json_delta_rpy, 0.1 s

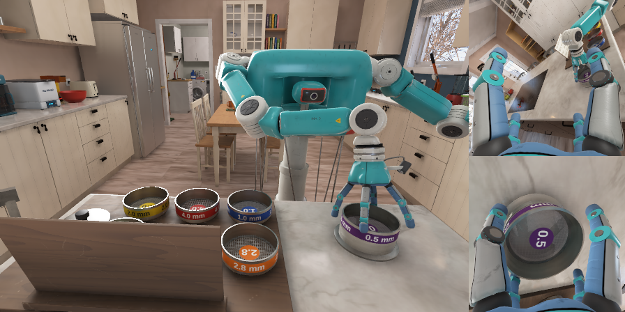R 533 73 62, 29 7 -95, 81 -54 21, 126, tips 0 -73 123, 72 0 123, 0 72 123, -72 0 123. L 415 401 339, 47 -88 -9, -88 -47 -3, 126, tips 0 73 123, 73 0 123, 0 -73 123, -73 0 123. Base. Camera 1006 -192 375, -93 -7 -35, -7 100 0

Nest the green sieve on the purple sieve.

{"right": {"position": {"x": 0.1, "y": -1.6, "z": 11.7}}}
